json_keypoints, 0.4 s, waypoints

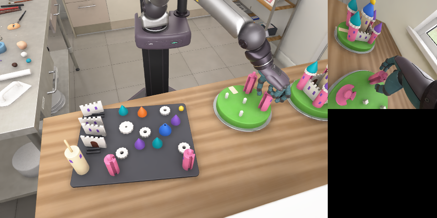R 615 365 108, 1 1 -100, 55 84 1, 46, tips 15 16 124, 24 77 125, 6 77 125, -10 40 63, -21 39 56. Camera 1131 -50 678, -65 5 -76, 9 100 -1
{"arm": {"points": [613.7, 363.6, 228.1, 597.0, 337.0, 107.7, 633.0, 392.1, 108.6], "thumb": [14.7, 16.3, 124.4], "index": [23.5, 77.1, 125.4], "middle": [6.4, 77.2, 125.3], "ring": [-9.6, 39.5, 62.7], "little": [-21.3, 39.3, 55.6]}}

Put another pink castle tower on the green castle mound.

{"arm": {"points": [614.1, 362.9, 246.4, 596.8, 336.1, 126.0, 633.6, 391.4, 126.7], "thumb": [14.8, 15.5, 124.5], "index": [23.5, 77.6, 125.6], "middle": [6.4, 77.9, 125.3], "ring": [-9.6, 39.5, 64.6], "little": [-21.5, 39.0, 58.6]}}
